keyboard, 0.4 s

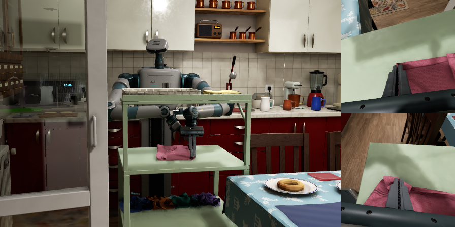R 130 458 2316, 65 76 3, 4 0 -100, 2. L 125 479 2068, 3 84 -54, -100 0 -5, 3. Base. Camera 1301, 0 12 99, 100 -1 0

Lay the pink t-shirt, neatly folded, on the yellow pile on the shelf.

R> a18 r33 s5 l4 x1 L> a5 r11 s1 x2
